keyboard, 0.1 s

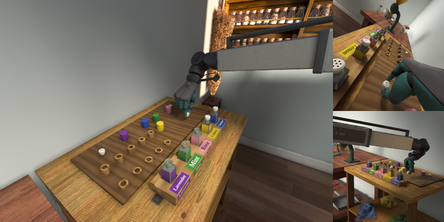R 81 316 587, 0 100 0, -68 0 -73, 0, tips 15 31 122, 16 60 122, 7 32 73, -8 29 67, -16 31 57. Camera 367, -1 46 89, 100 2 0

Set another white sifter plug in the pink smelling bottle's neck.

> d1 r10 s22 q3
